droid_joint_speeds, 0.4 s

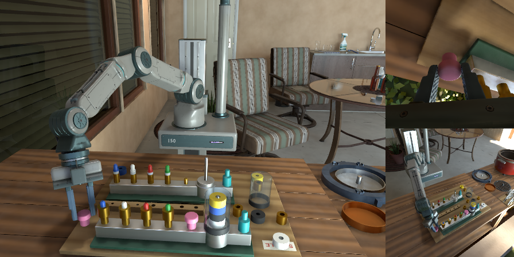R joints 29 60 19 55 -1 53 -52, 766 -197 872, 30 17 -94, -52 85 -1, 31. Torso joints 476. Base. Camera 1330 115 1308, -94 -7 -34, -8 100 0

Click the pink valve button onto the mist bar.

[-0.03, -0.57, -0.01, 0.74, 0.06, -0.24, 0.28, 0.75, 0.000, 0.000, 0.000, 0.000]
